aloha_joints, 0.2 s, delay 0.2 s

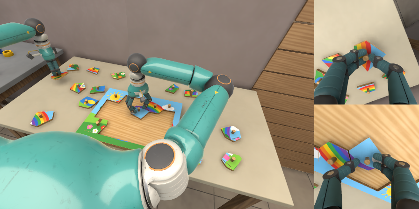R joints 118 64 -68 118 -82 94 145, 456 -117 801, 0 -1 -100, -45 89 -1, 30, tips 0 -24 145, 12 22 146, -12 22 146. L joints 131 74 -96 65 -73 89 60, 638 367 827, 0 0 -100, 75 66 0, 3, tips 0 12 146, 12 -8 146, -12 -8 147. Torso joints 276. Base. Camera -40 -210 1325, 71 1 -70, 7 -100 6
[2.291, 1.284, -1.672, 1.142, -1.267, 1.545, 1.050, 0.02, 0.000, 0.012, 0.146, 0.012, -0.008, 0.146, -0.012, -0.008, 0.147, 2.060, 1.116, -1.184, 2.052, -1.432, 1.645, 2.523, 0.24, 0.000, -0.024, 0.145, 0.012, 0.022, 0.146, -0.012, 0.022, 0.146, 0.276, 0.000, 0.000, 0.000]

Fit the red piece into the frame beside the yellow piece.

[2.327, 1.260, -1.617, 1.419, -1.277, 1.539, 1.080, 0.00, 0.000, 0.010, 0.144, 0.012, -0.006, 0.146, -0.012, -0.006, 0.146, 2.079, 1.182, -1.142, 2.037, -1.380, 1.686, 2.409, 0.24, 0.000, -0.025, 0.145, 0.012, 0.023, 0.146, -0.012, 0.023, 0.146, 0.276, 0.000, 0.000, 0.000]
